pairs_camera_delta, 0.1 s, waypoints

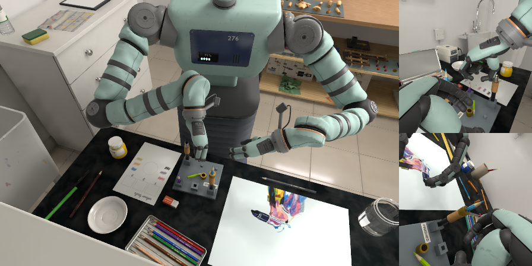R -5 67 727, -12 71 69, 22 70 -68, 8, tips 14 25 90, 15 54 91, 5 36 63. L 114 42 723, -45 5 89, 77 -48 42, 34, tips 13 -16 104, 20 -62 106, 6 -63 105. Base. Camera 1457, 0 -66 -75

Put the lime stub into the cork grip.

R: position x=+2 y=+12 z=+16 rotation rx=-0.4 ry=-7.4 rz=+4.5 grip=+1 thumb thumb_x=+0 thumb_y=+0 thumb_z=+0 index index_x=+0 index_y=+0 index_z=+0 middle middle_x=+0 middle_y=+0 middle_z=-1 | L: position x=-1 y=+0 z=+0 rotation rx=+0.0 ry=+0.1 rz=-0.3 grip=-1 thumb thumb_x=+0 thumb_y=+0 thumb_z=+0 index index_x=+1 index_y=-1 index_z=+0 middle middle_x=+0 middle_y=+0 middle_z=+0 | base forward=-1 left=+0 turn_left=+0.0
